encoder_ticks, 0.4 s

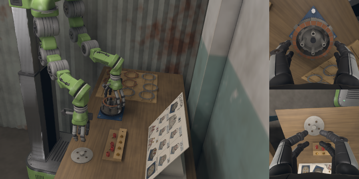R joints 49 5 71 30 131 134 -13, 404 -571 122, 0 0 -100, -8 100 0, 31, tips 18 -24 147, 18 23 146, -18 23 146, -18 -23 146. L joints -44 18 48 37 47 -130 50, 459 -163 80, -1 1 -100, -76 65 2, 119, tips 18 64 149, 18 -71 147, -18 -71 147, -18 71 147. Torso joints 772. Base. Camera 762 -1493 975, -12 85 -51, 98 18 8
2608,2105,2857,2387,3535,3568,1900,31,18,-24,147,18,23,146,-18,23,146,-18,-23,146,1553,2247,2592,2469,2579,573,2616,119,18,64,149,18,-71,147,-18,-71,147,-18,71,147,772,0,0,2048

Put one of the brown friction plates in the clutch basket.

2608,2107,2855,2386,3536,3568,1900,31,18,-24,147,18,23,147,-18,23,147,-18,-23,146,1553,2237,2590,2481,2571,585,2608,104,18,56,151,18,-60,150,-18,-71,147,-18,71,147,772,0,0,2048
